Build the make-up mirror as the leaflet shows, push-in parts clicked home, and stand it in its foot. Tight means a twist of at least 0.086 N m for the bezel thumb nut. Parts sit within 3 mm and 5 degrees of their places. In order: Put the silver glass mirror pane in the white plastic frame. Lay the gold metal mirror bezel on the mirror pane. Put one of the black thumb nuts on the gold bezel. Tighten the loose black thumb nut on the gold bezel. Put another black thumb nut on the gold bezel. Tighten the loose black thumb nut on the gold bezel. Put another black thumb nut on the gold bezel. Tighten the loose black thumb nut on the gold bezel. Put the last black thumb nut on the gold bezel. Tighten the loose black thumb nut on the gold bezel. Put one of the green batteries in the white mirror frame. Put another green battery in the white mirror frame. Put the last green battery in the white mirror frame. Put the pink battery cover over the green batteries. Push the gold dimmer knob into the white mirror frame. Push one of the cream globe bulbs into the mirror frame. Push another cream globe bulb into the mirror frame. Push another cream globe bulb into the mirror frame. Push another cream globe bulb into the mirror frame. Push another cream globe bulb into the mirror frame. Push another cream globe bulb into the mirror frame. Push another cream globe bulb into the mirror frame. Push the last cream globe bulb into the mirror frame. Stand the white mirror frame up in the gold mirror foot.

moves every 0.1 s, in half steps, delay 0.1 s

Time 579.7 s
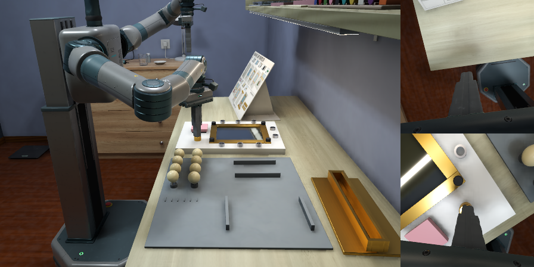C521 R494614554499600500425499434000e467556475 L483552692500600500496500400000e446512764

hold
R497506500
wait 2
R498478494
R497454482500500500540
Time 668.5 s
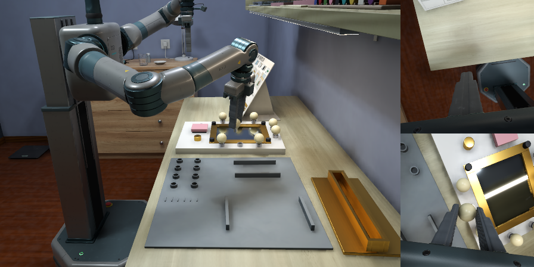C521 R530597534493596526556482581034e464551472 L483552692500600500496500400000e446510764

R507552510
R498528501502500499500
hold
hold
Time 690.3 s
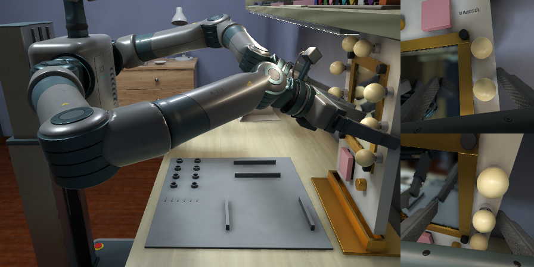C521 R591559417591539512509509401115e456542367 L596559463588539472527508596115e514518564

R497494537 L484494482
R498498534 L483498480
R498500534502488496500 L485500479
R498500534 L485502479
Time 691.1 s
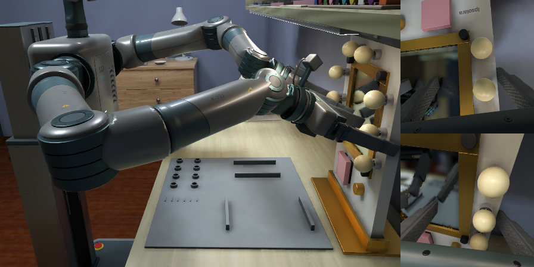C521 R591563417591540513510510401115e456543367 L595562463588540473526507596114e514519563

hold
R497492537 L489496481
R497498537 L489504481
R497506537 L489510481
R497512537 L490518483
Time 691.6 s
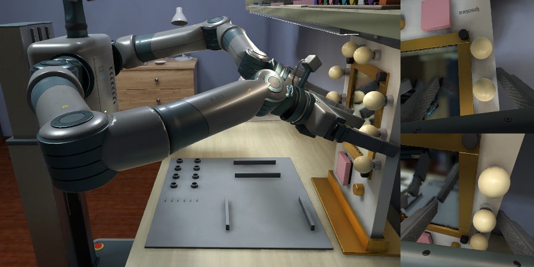C521 R591563417591540512509510401115e456544367 L595563463588540473526507596114e514520563

R501508534 L490512480
R496504535 L486506481
R495502534 L486504481
R495502534 L486504481
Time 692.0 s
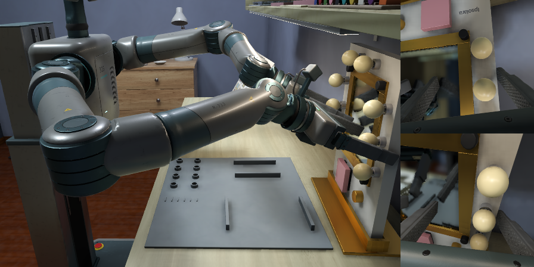C521 R592568417591540513510510401115e456545367 L595568464587540473526508596115e515523563

R497500532 Le499504488
hold
hold
hold
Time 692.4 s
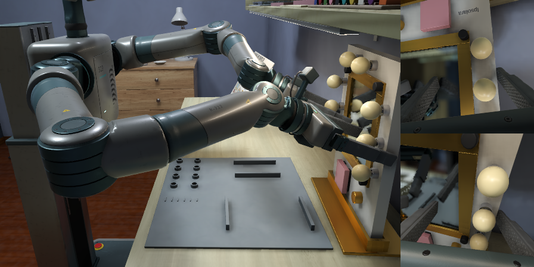C521 R591568417591539513510509401114e455546367 L595568464588539473526507596114e515523563

hold
hold
R499498526 L489496486
R499498518 L490496490
R498498511 L490496497
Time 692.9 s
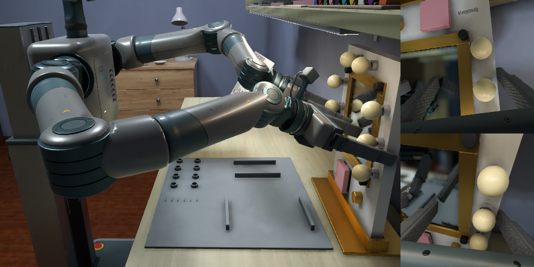C521 R591568417591539513511508401114e455546367 L595569464588539473526507596114e514523563

R496498505 L492496503
R497498500 L493496510
R497500492503496500510 L495496516498504501510
R498498487 L498496521
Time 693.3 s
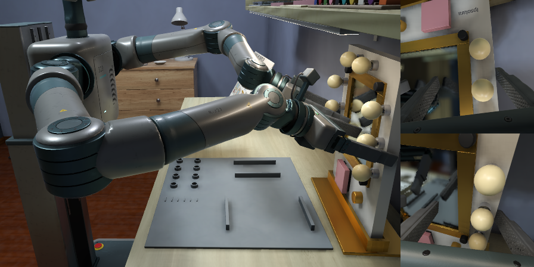C521 R591568417591538517514510401113e454546366 L594569465587539469530508595112e515523566

R496496481502500499489 L499496526500500500489
R485496483 L489496523
R473498487 L477496519
R451496494 L454496519
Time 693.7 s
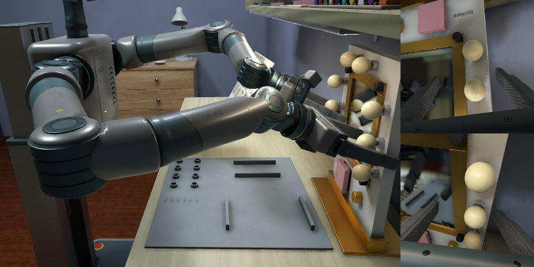C521 R590569414591538517514511402112e452546366 L594568468587539469530508595112e516523570

R430496497 L433498520e501492522
R413496497 L416498525e499486523
R404498491 L407498529e499484526
R397500482 L404498541e499486533
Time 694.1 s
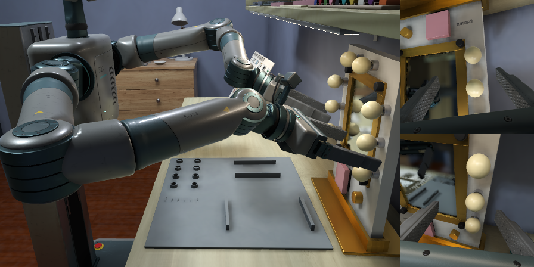C521 R579568413591538517514511402112e444545362 L583568471587539469530508595112e516522574

R393500472 L401500551e499486536
R400500469 L408498553e499488536
R413500472 L421498548e499492533
R443498483 L448498534e500498520
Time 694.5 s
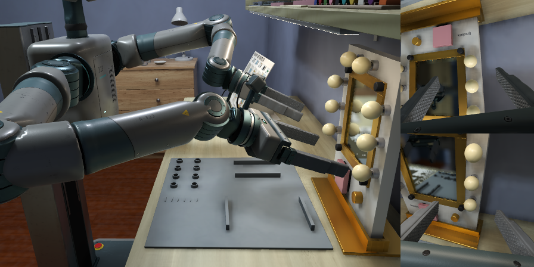C521 R563569408591538517514511402112e428544357 L568568478587539469531508595112e515519580

Le499498506
L490500507
hold
R498498501
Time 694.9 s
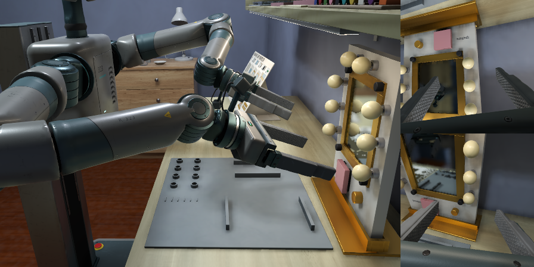C521 R558569406591538517514511402112e420542356 L563569481587539469530508595112e515518583

hold
hold
hold
R498496504 L499498506
L498498507
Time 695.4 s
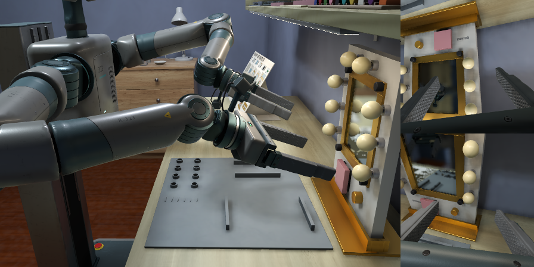C521 R558569406591538517514511402112e420542356 L563569481587539469530508595112e515518583

R496496505
hold
hold
hold
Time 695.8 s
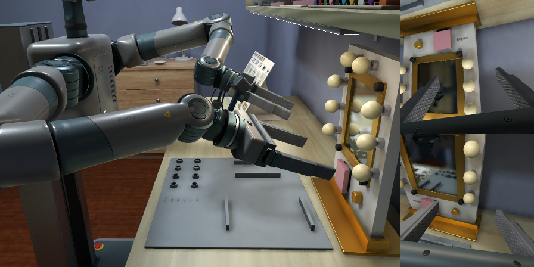C521 R557569406591538517514511402112e420542356 L563569482587539469530508595112e515518583

hold
hold
hold
hold
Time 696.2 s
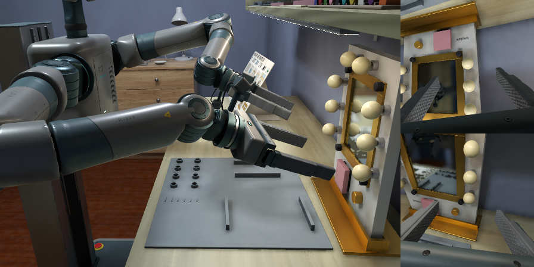C521 R557569406591538517514511402112e420542356 L563569482587539469530508595112e515518584

hold
hold
hold
hold
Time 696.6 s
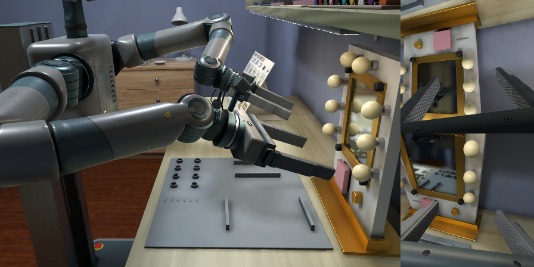C521 R557569406591538517514511402112e420542356 L563569482587539469530508595112e515518584

done
